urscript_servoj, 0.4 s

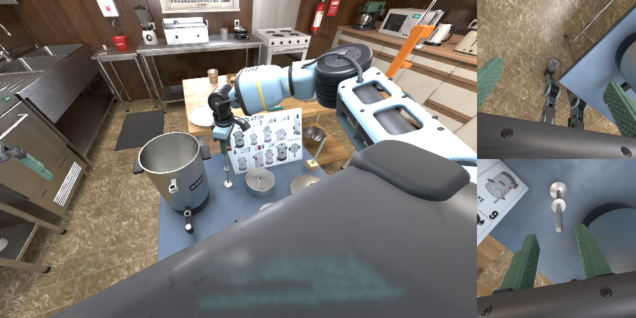R joints 110 29 -120 80 -76 69 -3, 532 -203 273, 1 -1 -100, -75 66 -1, 40. L joints 118 52 -105 90 -77 92 -125, 485 332 411, -1 0 -100, 31 -95 0, 110. Torso joints 514. Base. Head -27 47. Camera 88 -36 718, 60 -30 -74, -45 -89 0
servoj([1.9265, 0.5038, -2.0877, 1.4047, -1.3182, 1.2005, -0.0440]) # right
rq_move(163) # right
servoj([2.0668, 0.8994, -1.8300, 1.5751, -1.3445, 1.5977, -2.1815]) # left
rq_move(0) # left
set_torso([0.514])
set_base([0.000, 0.000, 0.0000])
set_head([-0.4671, 0.8285])

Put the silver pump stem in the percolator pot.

servoj([1.8758, 0.4771, -2.0926, 1.3685, -1.3386, 1.1654, -0.0445]) # right
set_base([0.000, 0.000, 0.0001])
